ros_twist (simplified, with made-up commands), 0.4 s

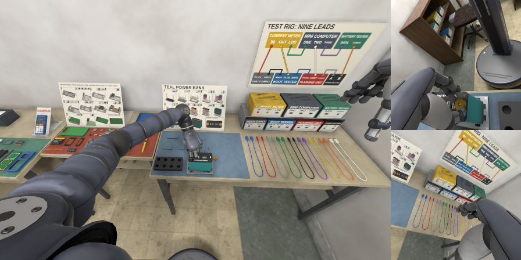R 444 -194 560, 0 0 -100, 100 0 0, 96, tips 15 -12 123, 21 106 124, 4 106 125, -13 107 122, -28 104 102. L 525 199 123, 0 0 -100, 67 74 0, 16, tips 15 -31 124, 24 -61 125, 7 -63 125, -9 -41 61, -21 -41 54. Base. Camera 126 27 741, 66 24 -71, 34 -94 0

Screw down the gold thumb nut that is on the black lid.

right_twist: {linear: {x: 0.000, y: 0.000, z: 0.000}, angular: {x: 0.00, y: 0.00, z: 0.00}}
right_gripper: {position: 0.096}
right_thumb: {thumb_x: 0.000, thumb_y: 0.000, thumb_z: 0.000}
right_index: {index_x: 0.000, index_y: 0.000, index_z: 0.000}
right_middle: {middle_x: 0.000, middle_y: 0.000, middle_z: 0.000}
right_ring: {ring_x: 0.000, ring_y: 0.000, ring_z: 0.000}
right_little: {little_x: 0.000, little_y: 0.000, little_z: 0.000}
left_twist: {linear: {x: 0.000, y: 0.000, z: 0.003}, angular: {x: -0.01, y: -0.01, z: 1.82}}
left_gripper: {position: 0.022}
left_thumb: {thumb_x: 0.000, thumb_y: 0.007, thumb_z: 0.001}
left_index: {index_x: 0.000, index_y: -0.005, index_z: 0.000}
left_middle: {middle_x: 0.000, middle_y: -0.005, middle_z: 0.000}
left_ring: {ring_x: 0.000, ring_y: 0.000, ring_z: 0.000}
left_little: {little_x: 0.000, little_y: 0.000, little_z: 0.000}
cmd_vel: {linear: {x: 0.000, y: 0.000}, angular: {z: 0.000}}
